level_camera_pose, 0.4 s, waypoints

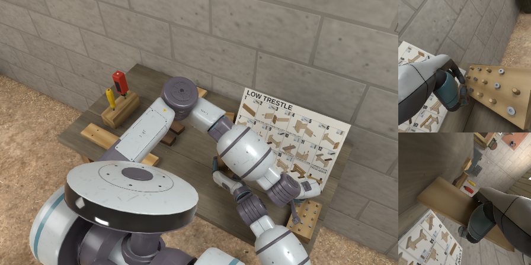R 70 1095 784, 22 1 97, -97 2 22, 25, tips 21 28 150, 30 80 151, 7 67 151. L 333 1175 645, -2 96 27, -92 9 -38, 3, tips 24 -42 133, 27 -75 135, 8 -54 93. Base. Camera 1222, -3 77 64, 100 4 0
R517774446522501597403502522025t500500500i500500500m500500500 L583794411498596527408509462003t500500500i500500500m500500500 B500500500

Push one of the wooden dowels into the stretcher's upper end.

R517774446523501597403502523010t505542486i499484496m500491497 L583794411498596527408509461000t500496501i501506501
